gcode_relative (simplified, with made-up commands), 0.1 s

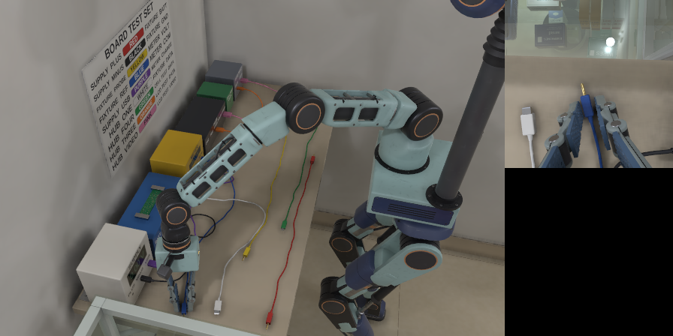R 500 503 23, -7 23 -97, 95 31 0, 20. Base. Camera 165 1074 1074, 19 -70 -68, -96 -27 0

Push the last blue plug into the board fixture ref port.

G91 G1 X0.0 Y0.0 Z0.0 A0.0 B0.0 C0.0 S0.1
